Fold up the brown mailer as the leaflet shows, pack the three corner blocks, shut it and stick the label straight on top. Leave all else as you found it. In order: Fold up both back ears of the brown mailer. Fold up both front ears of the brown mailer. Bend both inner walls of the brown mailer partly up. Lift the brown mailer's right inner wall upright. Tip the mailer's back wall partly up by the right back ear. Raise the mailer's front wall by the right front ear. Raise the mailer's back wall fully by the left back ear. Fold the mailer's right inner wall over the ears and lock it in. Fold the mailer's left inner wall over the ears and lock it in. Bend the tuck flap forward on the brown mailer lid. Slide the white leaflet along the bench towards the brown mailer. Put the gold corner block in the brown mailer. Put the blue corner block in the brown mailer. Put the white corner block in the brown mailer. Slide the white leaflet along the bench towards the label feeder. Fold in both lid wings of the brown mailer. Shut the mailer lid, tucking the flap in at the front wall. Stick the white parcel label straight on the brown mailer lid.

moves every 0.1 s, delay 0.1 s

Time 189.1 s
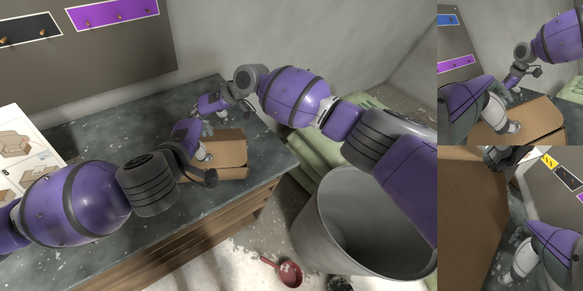C554 R495620365500597526400500502065t515507625i521587625m504587625r487588622e567562301 L495596324532588534506534406043t515482625i521424626m504424626r487423622e409579266 E498554

R500502495 L500501500
R499505489
R499507486e508501497 Lt499502500
R499505488e508500497 L500502501501499500500
R500503493 L499509502505499500500
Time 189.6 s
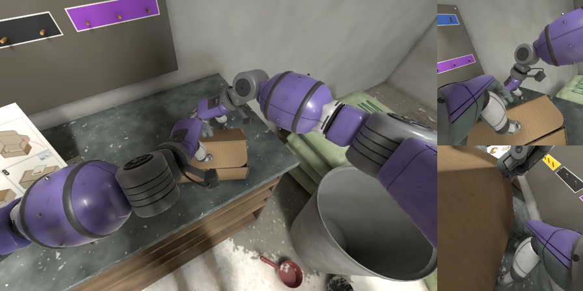C554 R495622362501597526400500502065t515507625i521587625m504587625r487588622e569563299 L495597324532588534506534406043t515482625i521424626m504424626r487423622e409579266 E498554

L498517503508500501500
R500500500 L498518507507500501500
Rt501499500 L498517511
L499514514t497498500e499499502
L499513513t497496500
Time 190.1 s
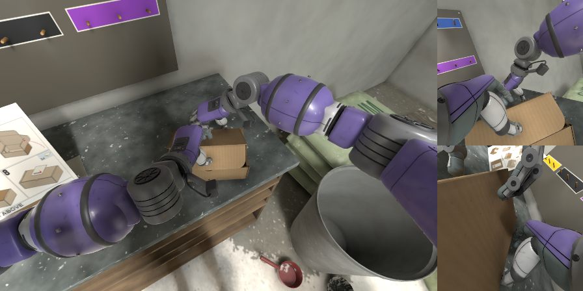C554 R495623360500597526400500502065t514507625i521587625m504587625r487588622e571564299 L494604327531586541506542409048t516487625i521424626m504424626r487423622e409582262 E498554

L499514508t497494499
Rt502499500 L499516501501500500500
L500517498t497492499
Ri500501500 L499516496499500500500
L498511492493500499500t497493500
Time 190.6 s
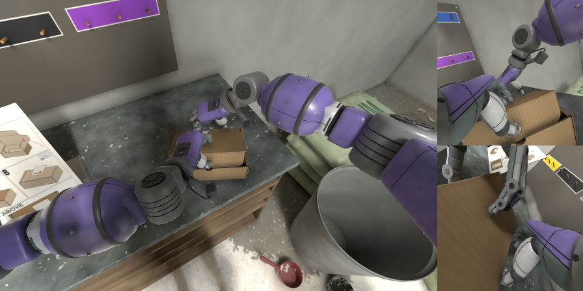C554 R495623360501597526400500502066t514507625i521587625m504587625r487588622e571564299 L494611329531585542506542409047t515486624i521424626m504423625r488422622e409583261 E498554

Rt503499499 L497509488485500499500t498492499
Ri501500500 L497507488480500499500t501494499i500503499m500503499r500501500e496490511
L497507489478500499500t502494499i500505499m500504499e497489514
Rt500499500 L498509494479500499500t502503501i500499500m500502500r500504500e499490514
Rt499500501 L500510497480500499500t501504501r499506499
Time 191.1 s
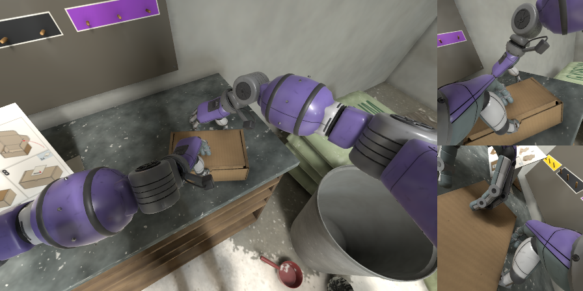C554 R495623360501597526400500502067t517506624i521588625m504587625r487588622e571564299 L493615322533593516506515401037t514478623i521428625m504424625r488418622e407580263 E498554

Rt498500501 L500506499488500499500r499506499
L501505498494500499500r499506500
Rt499501500 Lr499507500
hold
R500496501 L500503498t500499500r499509500
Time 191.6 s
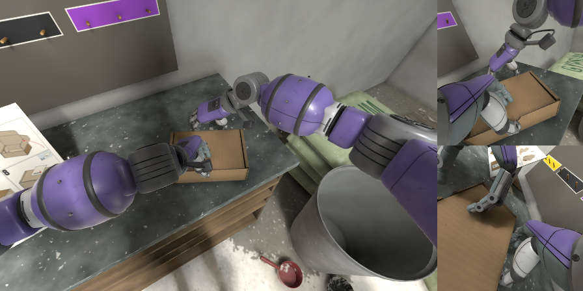C554 R495623360500597526400500502067t515506625i522588625m504587625r487588622e571564299 L493616322534594504507502400043t515483624i521424626m504424626r488419621e408578267 E498554

R500479504 L498488499501499500500
R503461506499499500500t500502500i499498500m500498500r500498500 L496472501504499502500t500497500i500503500m500502500r499504501
R515457501496499500500t500504500i499497500m500499500 L494469506511499503500t500496500r500501500
R529469494493498499500t500502500i500498500m500498500 L491482508515499505500t501492499i500505499m500503499r500501500
R540481488490497499500t500501500i500499500r500497500 L489492508516499506500t500500499i500501500m500501500e494499495
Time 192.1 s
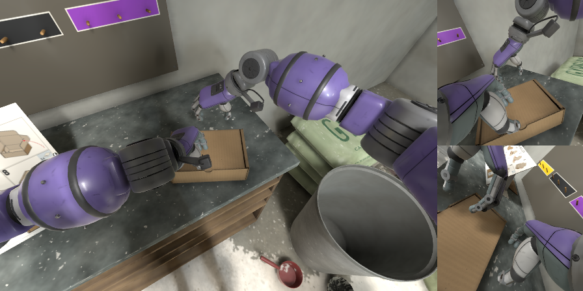C554 R499609360500597523400500501062t515509624i521585625m504586625r487586622e574558301 L491607324530594513508512401038t515479624i521427625m504426625r487427621e407576268 E498554

R546487485489497500500t500506500i500497500m500497500r500495500 L489495509517498507500t500497500i500503500m500502500r500503500e495500494
R549490484488497500500t500504500i500495500m500495500 L489496509518498506500t499500500i500501500r500502500
R549491484488497500500t500504500i500495500m500495500r500495500 L489496508517498506500t500500501i500501500m500501500r500504500
R548492483488497500500t500504500i500495500m500495500r500496500 L488497508517499506500t500495499i500503499m500502499
R545492484488497500500t500502500i500499500m501500500e521491490 L489497508516499506500t500497500i500503500m500505500
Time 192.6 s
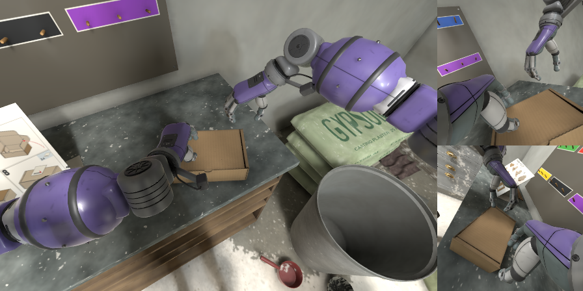C554 R520603353500600506400500496053t515513624i521581625m504581625r487581622e588554296 L485604329520590540507539408033t515477624i521429625m504428625r487430621e405577264 E498554

R529495490492498500500t500507500i500497500m500499500 L493498505510499504500t500497499i500502500m500501500
R511499496t500499500i500499500 Lt500501501i500500501m500501501
Rt500504500i500496500m500497500 Lt500501500
R500500500t500499500i500499500m500498500 L500501500500500500500t500495499i500502499m500502499
Lt500499500i500502500m500501500
Ri500501500 Lt500495499i500504499m500502499 E501500
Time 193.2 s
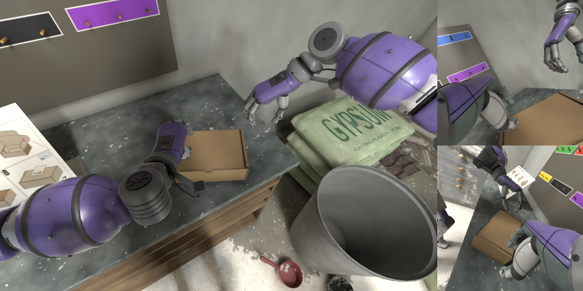C554 R533600348500600495400500493044t515518625i521576625m504578625r487578622e594552293 L482603331514584553506553415027t515474624i521432625m504431625r487432621e404577262 E498554

Lt501492498i500505499m500503499 E514497
Lt501490498i500506499m500504499 E538490
Li500504499 E571480
Lt500496499m500502500 E603471
E630463
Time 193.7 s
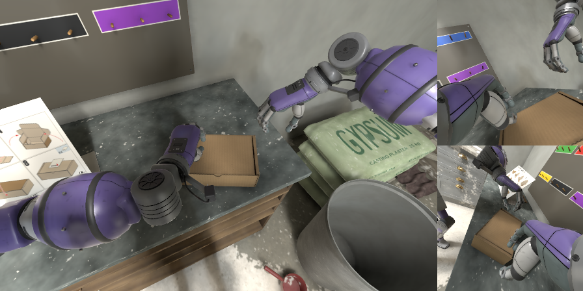C552 R547601343499600495400500506046t515517625i521577625m504578625r487578622e600552281 L493604333520584551495553415011t516463622i521439624m504435624r487432621e408578273 E505552

E650458
E659455
E658455
E649458
E630464
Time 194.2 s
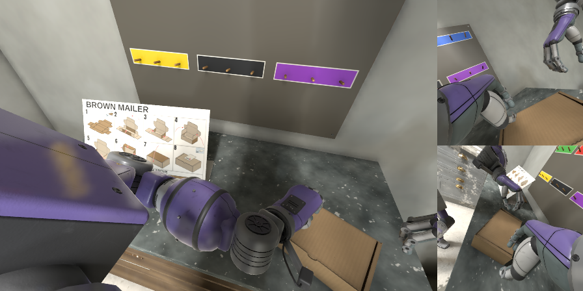C540 R609604280496600497431500573046t515517625i521577625m504578625r487578622e605555198 L563607309550584523438553441008t516461621i521440624m504436624r487432621e459582325 E549540

E602471
E569480
hold
hold
hold
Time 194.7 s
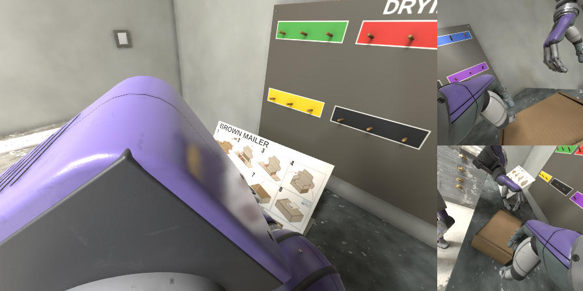C532 R619607220495600499476500597046t515517625i521577625m504578625r487578622e575558150 L593610267555584495417553480008t516461621i521440624m504436624r487432621e511584332 E578532

hold
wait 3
E493502
E474507
E443515
E409523
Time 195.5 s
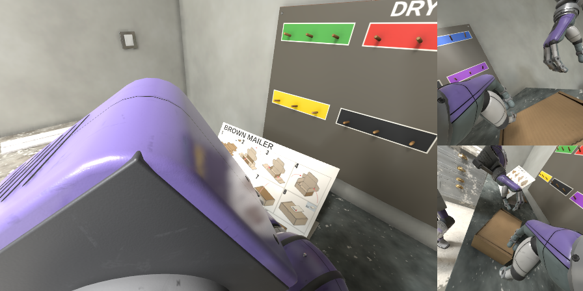C532 R619607221495600499476500597046t515517625i521577625m504578625r487578622e575558151 L593610268555584496418553479008t516461621i521440624m504436624r487432621e510584332 E578532

E379530
E357536
E346539
E348538
E361535
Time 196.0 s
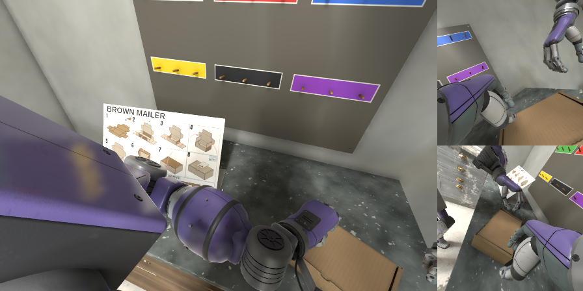C541 R604604290496600496425500566046t515517625i521577625m504578625r487578622e608555208 L556607315547584528444553436008t516461621i521440624m504436624r487432621e451581320 E543541

E385529
E416521
hold
hold
hold
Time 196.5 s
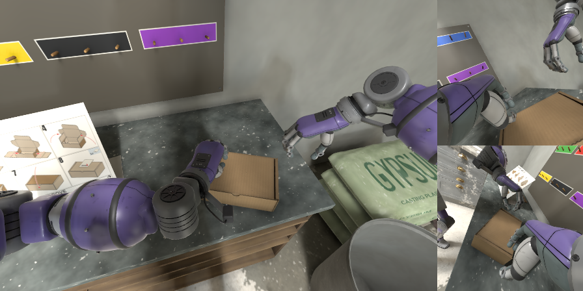C549 R558602337499600495401500516046t515517625i521577625m504578625r487578622e605553269 L504605332525584548486553416008t516461621i521440624m504436624r487432621e412579282 E511549

hold
hold
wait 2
Lt499512503i500493502m500497501 B500501501
B498503507
B495506517
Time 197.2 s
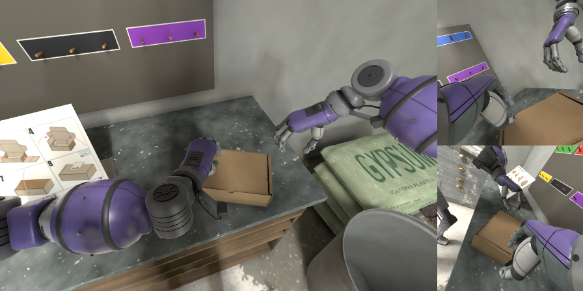C549 R553601340499600495401500512046t515517625i521577625m504578625r487578622e603553274 L499605332523584550490553416016t516466623i521436625m504435625r487432621e410579278 E509549

B492510528
B489515539
R499500500 Lt500501500 B486519550
B484521558
B481524566
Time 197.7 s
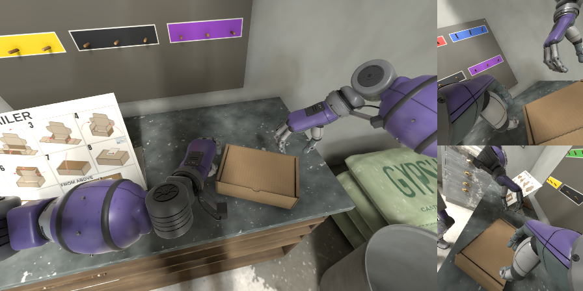C549 R553602340499600495401500511046t515517625i521577625m504578625r487578622e605553272 L499605332523584550490553416025t515473624i521433626m504433625r487432621e413579280 E509549

B479526572
B478527577
B477528581
B476529582
B475530584
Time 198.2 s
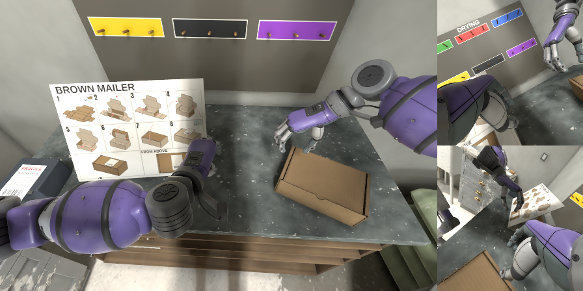C549 R553602339499600495401500512046t515517625i521577625m504578625r487578622e606553272 L499605332523584549490553416025t515473624i521433626m504433625r487432621e414579281 E509549

B477529581
B477528579
B478527576
B480525570
B482523563
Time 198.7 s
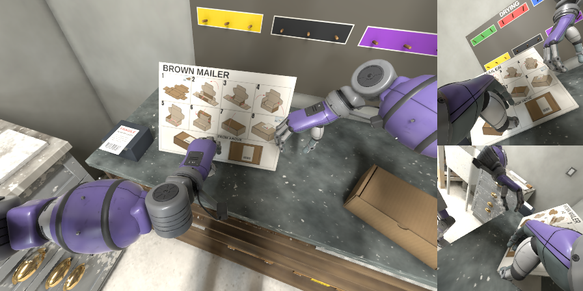C549 R553602340499600495401500511046t515517625i521577625m504578625r487578622e606553272 L499605332523584549490553416025t515473624i521433626m504433625r487432621e413579281 E509549

B485519554
R502501500500500500500 B487517547
B490513537
R500500500 B493509525
B497505514
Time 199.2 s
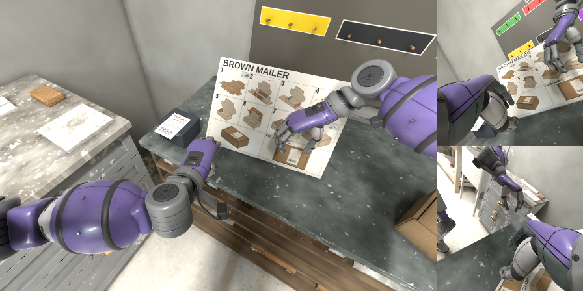C549 R553601339500600495401500511046t515517625i521577625m504578625r487578622e604553274 L499605332524584550490553416025t515473624i521433626m504433625r487432621e412579279 E509549

hold
hold
hold
hold
hold
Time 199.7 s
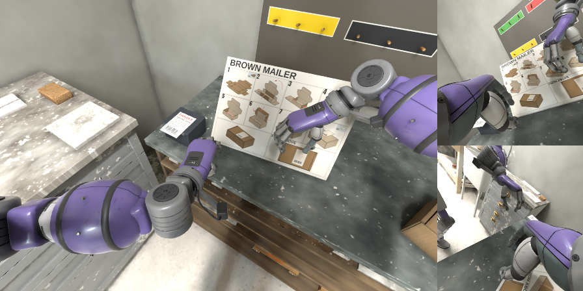C549 R553602340499600495401500511046t515517625i521577625m504578625r487578622e603553274 L499605332523584550490553416025t515473624i521433626m504433625r487432621e410579278 E509549

hold
hold
Le501505495
Le503515484
Le506523474
Le509526468
